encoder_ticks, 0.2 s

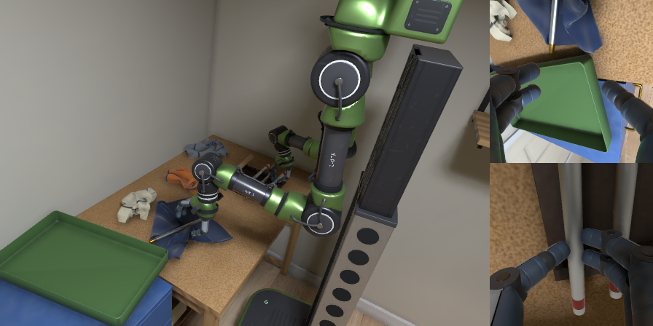R joints 34 -13 92 -14 -108 -26, 273 -371 49, 14 -2 -99, 98 -16 14, 9, tips 0 -10 144, 12 17 146, -12 16 146. L joints 4 -14 116 -11 -111 -25, 419 248 193, 48 -7 -88, -82 33 -47, 59, tips 0 39 145, 12 -38 147, -12 -38 147. Torso joints 816. Base. Camera 36 956 939, 25 -81 -52, -92 -37 13
2439,1897,3094,1894,822,1749,9,0,-10,144,12,17,146,-12,16,146,2090,1890,3373,1928,787,1764,59,0,39,145,12,-38,147,-12,-38,147,816,0,0,2048

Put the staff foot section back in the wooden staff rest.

2440,1897,3095,1893,822,1749,0,0,4,138,12,5,142,-12,3,141,2090,1890,3374,1928,787,1764,60,0,39,145,12,-38,147,-12,-38,147,816,0,0,2048
